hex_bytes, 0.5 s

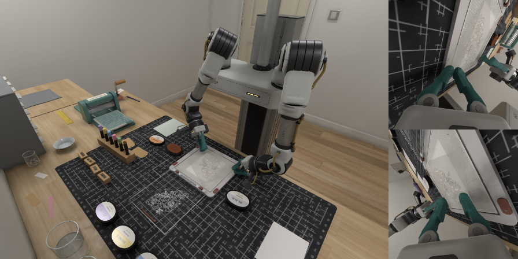R 40 567 692, 29 64 -71, -25 76 59, 23. L 168 587 580, -56 67 50, -50 -75 45, 0. Camera 618, 0 56 83, 100 0 0

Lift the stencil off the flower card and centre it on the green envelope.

8038008108008008003E48177BB832800800800FFF
